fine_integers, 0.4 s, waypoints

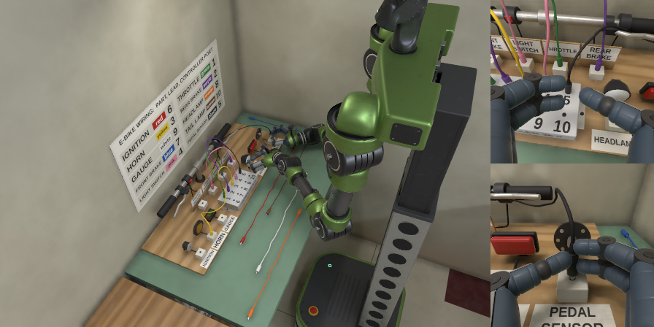R 571 -360 54, 100 -1 -7, -1 -100 9, 2, tips 0 -9 128, 12 10 131, -12 11 131. L 556 -98 119, 90 9 -43, 7 -100 -6, 13, tips 0 15 130, 12 -14 131, -12 -14 131. Base. Camera -37 996 1390, 34 -61 -72, -90 -43 -7
57093,-36008,5396,22409,892,20947,232,0,-904,12776,1151,986,13066,-1151,1091,13128,55643,-9793,11901,-25859,-392,-16232,1274,0,1550,12983,1151,-1436,13065,-1151,-1433,13060,0,0,0

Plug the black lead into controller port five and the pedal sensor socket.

56946,-35954,4877,22449,887,20917,0,0,396,11876,1151,-311,12168,-1152,-409,12128,55674,-9812,11896,-25861,-390,-16223,1309,0,1595,12980,1151,-1426,13072,-1152,-1443,13053,0,-4,1
